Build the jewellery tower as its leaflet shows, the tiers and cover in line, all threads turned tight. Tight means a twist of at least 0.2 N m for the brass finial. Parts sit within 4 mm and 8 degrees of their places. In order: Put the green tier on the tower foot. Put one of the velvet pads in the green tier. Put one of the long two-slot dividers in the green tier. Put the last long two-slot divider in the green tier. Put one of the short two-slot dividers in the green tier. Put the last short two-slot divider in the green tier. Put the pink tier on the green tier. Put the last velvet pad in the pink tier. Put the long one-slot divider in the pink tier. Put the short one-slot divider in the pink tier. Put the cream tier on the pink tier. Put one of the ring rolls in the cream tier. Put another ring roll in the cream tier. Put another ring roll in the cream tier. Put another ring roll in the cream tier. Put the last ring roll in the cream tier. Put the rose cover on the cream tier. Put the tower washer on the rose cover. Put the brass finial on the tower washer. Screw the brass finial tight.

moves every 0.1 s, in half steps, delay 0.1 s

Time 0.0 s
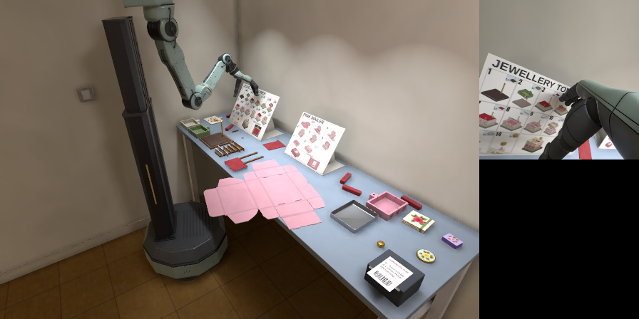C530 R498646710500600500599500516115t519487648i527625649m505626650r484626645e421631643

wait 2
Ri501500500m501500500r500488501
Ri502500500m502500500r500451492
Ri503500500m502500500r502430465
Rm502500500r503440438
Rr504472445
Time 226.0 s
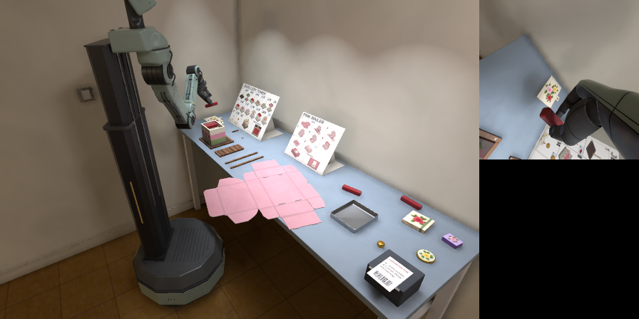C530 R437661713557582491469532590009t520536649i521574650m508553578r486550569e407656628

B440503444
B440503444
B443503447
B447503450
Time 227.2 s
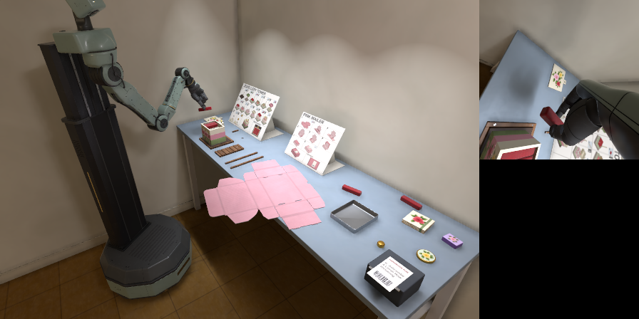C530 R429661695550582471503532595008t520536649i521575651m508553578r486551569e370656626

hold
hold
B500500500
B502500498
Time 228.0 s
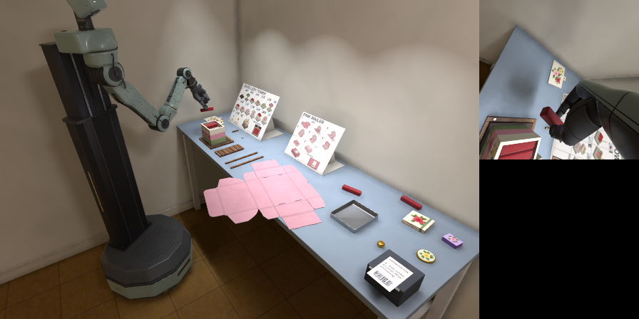C530 R436661690549581469507532595008t520536649i521575651m508553578r486551569e377656621

R504500495 B530499453
B535498447
R502500496 B538498440
B541497438
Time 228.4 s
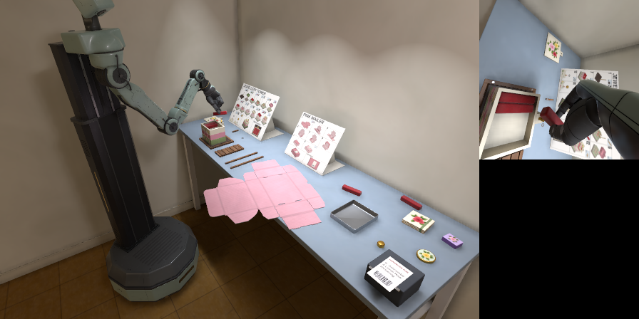C530 R460661669545582463518532593008t520536649i521575651m508553578r486551569e391656610

B542497435
B543497435
B543497437
B542497439
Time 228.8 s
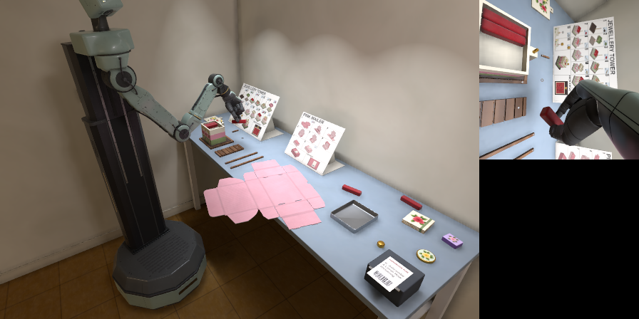C530 R490661632537582455536532588008t520536649i521575651m508553578r486551569e411656587

B539497442
B535498448
B531498455
B527498462
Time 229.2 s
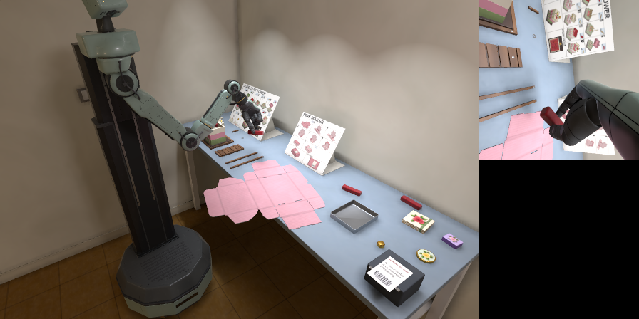C530 R512661592528582450551532580008t520536649i521575651m508553578r486551569e426656563

R498498504 B521499470
B515499480
R497500505 B509499488
B505499497
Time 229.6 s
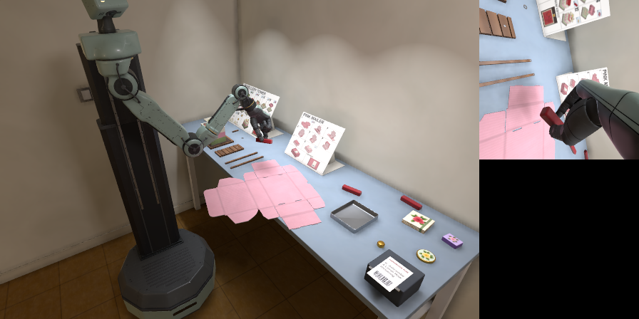C530 R520661569523582447559532575008t520536649i521575651m508553578r486551569e432656549

B509499508
B521500518
B533500529
R505502494 B543501537
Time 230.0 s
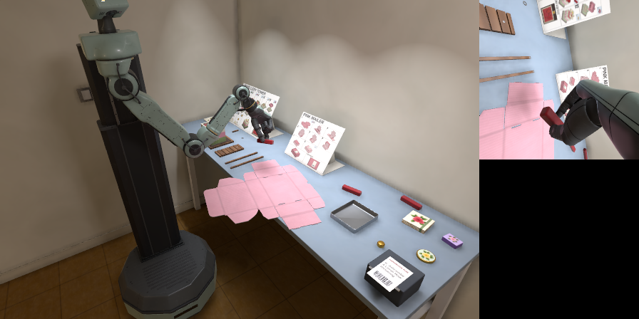C530 R522661569524581447558532575008t520536649i521575651m508553578r486551569e434656545

B550501544
B553502547
R499500502 B553502548
B550502544
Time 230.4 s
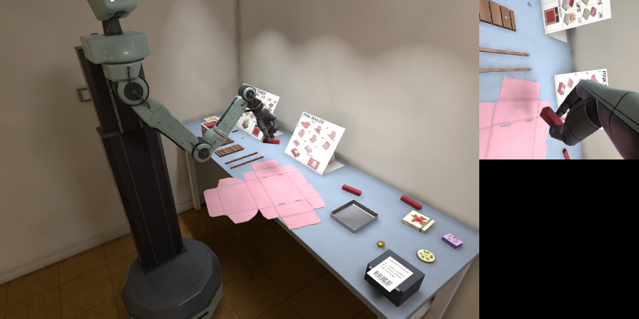C530 R531661569531582451547532583008t520537649i521575651m508553578r486551569e448656534

B544502538
B535501531
B524501521
R497498501 B511500511
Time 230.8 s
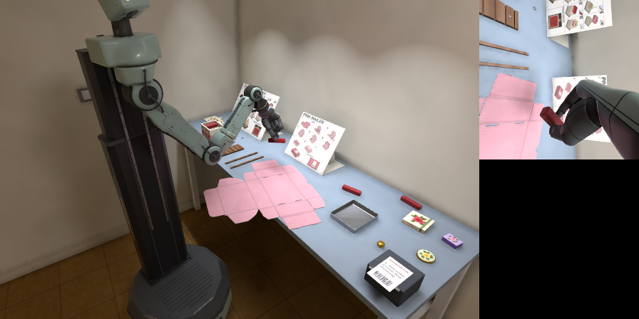C530 R537661570535582455538532587008t520536649i521575651m508553578r486551569e457656528

R497498501 B503500504
B502500506
B504500514
B505501522
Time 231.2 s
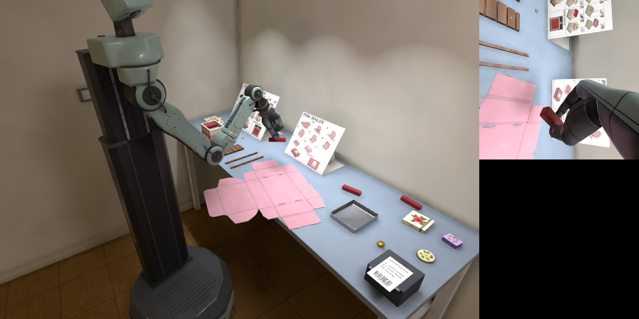C530 R536661573537582455536532588008t520536649i521575651m508553578r486551569e457656528

R502500501 B507501530
B509501537
B511501543
B512501548
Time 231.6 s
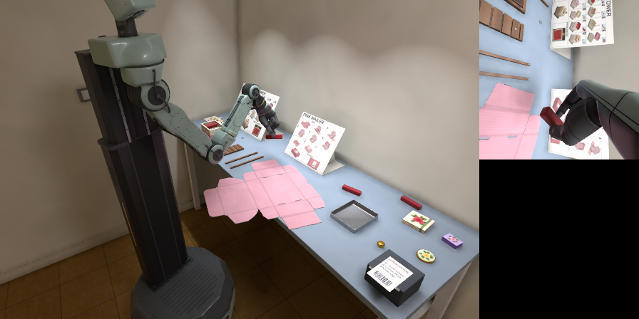C530 R532661583540582459528532591008t520536649i521575651m508553578r486551569e457656531

B513501552
R500500500 B514501557
R497500501 B515501561
Rt499507498i501491497 B516501563
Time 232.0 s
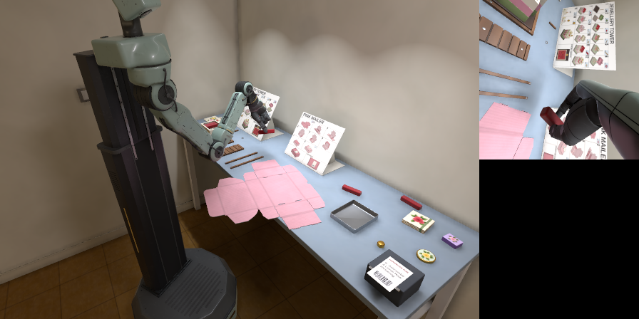C530 R522661600547582466513532594008t520537649i521575651m508553578r486551569e457656537

B516501565
B516501567
B517502567
B517502567
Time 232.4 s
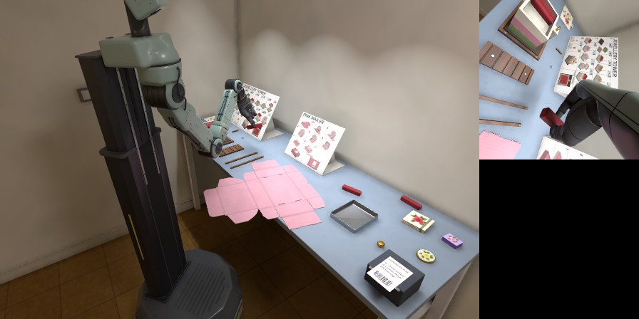C530 R504661620553582477492532594009t519536649i521574650m508553578r486551569e454656546

B516501563
Rt502508498i501493498 B515501561
B515501560
B514501557
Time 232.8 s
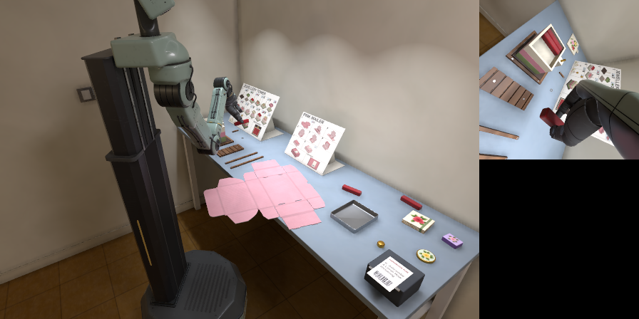C530 R484661635556582488473532591009t519536649i521574650m508553578r486551569e450656551

B513501551
B511501547
B510501541
B509501535
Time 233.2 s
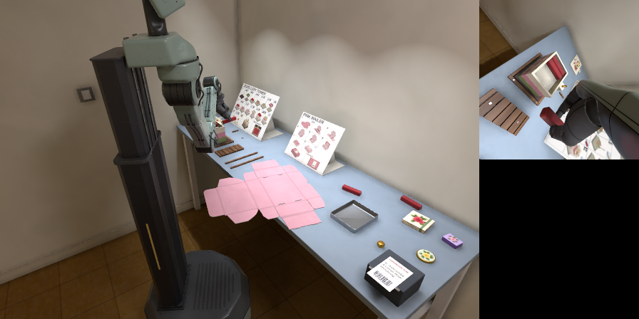C530 R469661643558582496461532586008t520536649i521574650m508553578r486551569e447656555

B507501528
R503500499 B505501522
B504501515
R503500499 B502501508
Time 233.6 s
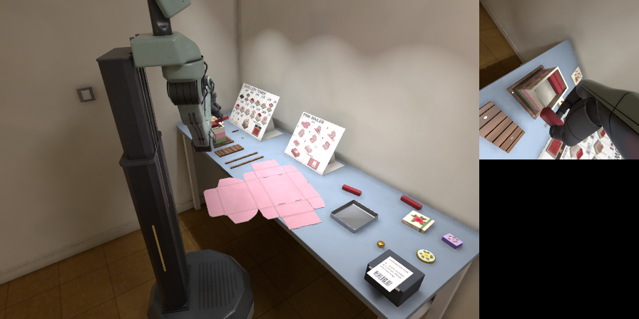C530 R459661646558582501453532582008t520536649i521574650m508553578r486551569e445656557

hold
hold
R497502501 B500500500
R488510507497504496500
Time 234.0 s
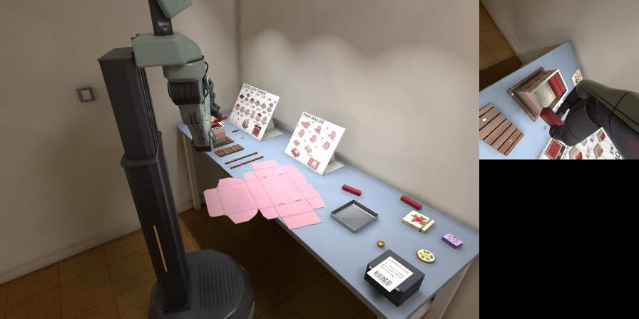C530 R458661647558582502452532582008t520536649i521574650m508553578r486551569e445656557

R476520517494508493500
R462532528492514489500
R454540531490516489500
R466536524493510492500
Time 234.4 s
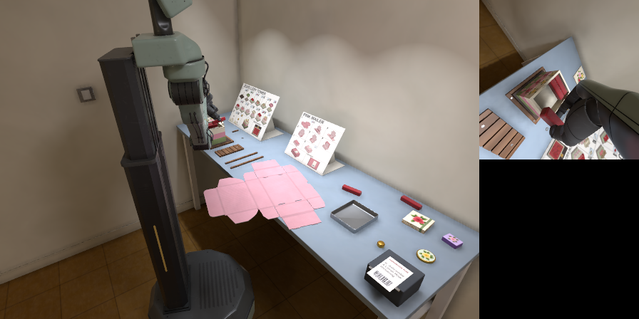C530 R453665650561579495459537583008t520536649i521574650m508553578r486551569e441654560

R483530512497504496500
R496516503
R501504498500500500500
R498500499
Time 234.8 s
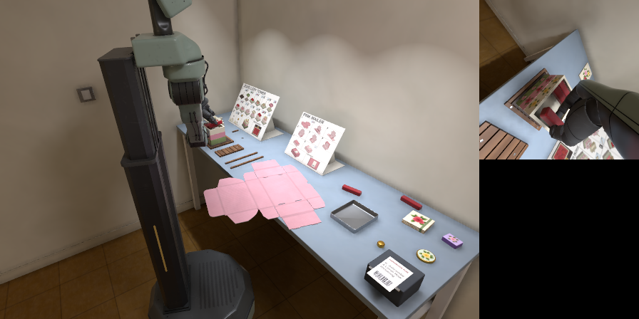C530 R449672653564576488465542584008t520536649i521574650m508553578r486551569e437652562

hold
R500500500
hold
hold
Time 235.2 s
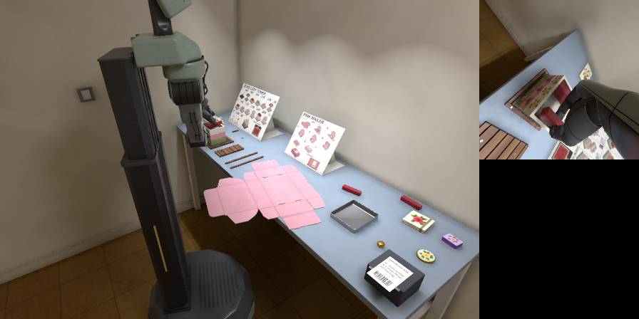C530 R448672653564576488465542584008t520536649i521574650m508553578r486551569e437652562

hold
hold
R499498497500496504500
R500496496500494509500
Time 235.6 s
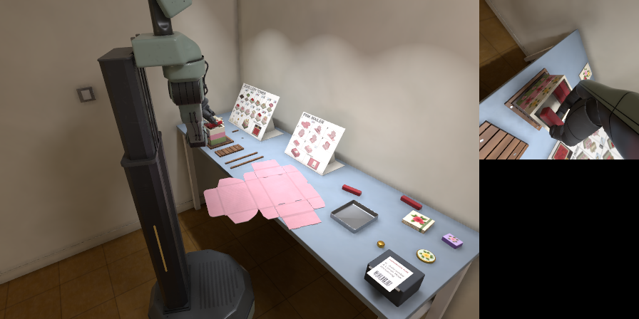C530 R448672653564576489464542583008t520536649i521574650m508553578r486551569e437652562

R502496496498496508500
hold
R499498502500500500500
hold
